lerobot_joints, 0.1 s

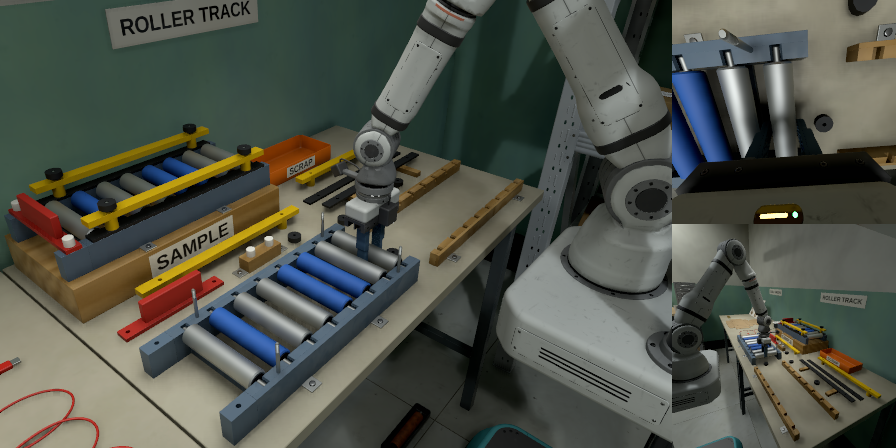R joints -24 30 126 0 24 21, 444 167 48, 0 0 -100, 4 -100 0, 36. Torso joints 539. Base. Camera -51 850 622, 55 -65 -52, -75 -66 2
{"j1.pos": -23.5, "j2.pos": 30.4, "j3.pos": 125.9, "j4.pos": 0.1, "j5.pos": 23.7, "j6.pos": 21.0, "grip.pos": 33, "t1.pos": 539.4, "forward.pos": 0.0, "left.pos": 0.0, "turn_left.pos": 0.0}

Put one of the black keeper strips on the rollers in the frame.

{"j1.pos": -21.6, "j2.pos": 25.5, "j3.pos": 124.2, "j4.pos": 0.1, "j5.pos": 30.4, "j6.pos": 15.1, "grip.pos": 33, "t1.pos": 539.5, "forward.pos": 0.1, "left.pos": -0.1, "turn_left.pos": 0.0}
